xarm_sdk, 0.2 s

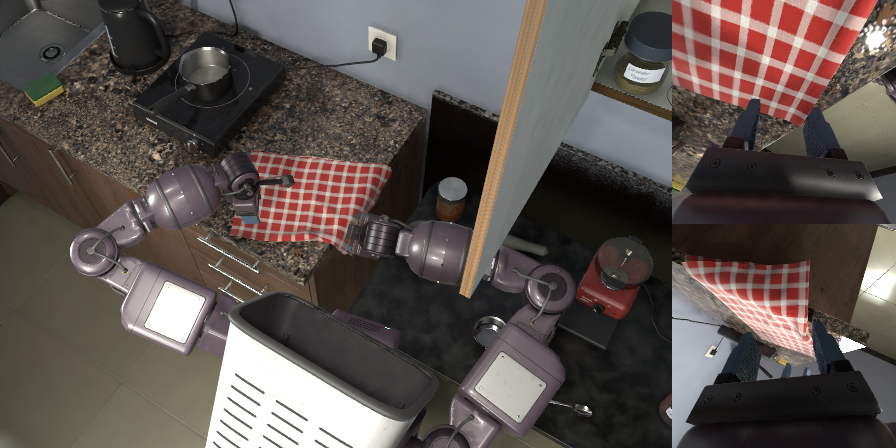R 616 180 993, 32 54 -78, -84 -22 -49, 65. L 550 445 986, 10 5 -99, -84 -53 -11, 55. Camera -91 -282 2383, 43 32 -85, 54 -84 -5
right.set_servo_cartesian([616.5, 179.6, 993.4, -147.8, 22.5, -61.7])
right.set_gripper_position(587)
left.set_servo_cartesian([550.1, 444.7, 986.0, -173.7, -0.4, -57.9])
left.set_gripper_position(497)

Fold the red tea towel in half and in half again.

right.set_servo_cartesian([608.9, 192.3, 997.0, -151.0, 24.6, -71.8])
left.set_servo_cartesian([572.0, 443.1, 989.6, -175.5, -0.4, -50.2])
left.set_gripper_position(590)
